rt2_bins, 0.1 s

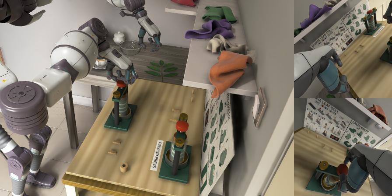R 624 29 208, 1 2 -100, 99 -15 0, 22, tips 23 29 133, 26 87 135, 8 55 86. L 671 345 231, 1 -1 -100, -95 32 -1, 21, tips 25 -29 133, 25 -87 135, 9 -55 92. Base. Camera 936 -907 841, -16 80 -58, 97 24 6

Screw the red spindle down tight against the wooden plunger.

0 128 128 128 128 129 124 239 128 129 128 128 128 128 128 128 128 128 128 128 128 128 128 211 128 128 128 128 128 128 128 128 128 128 128 128
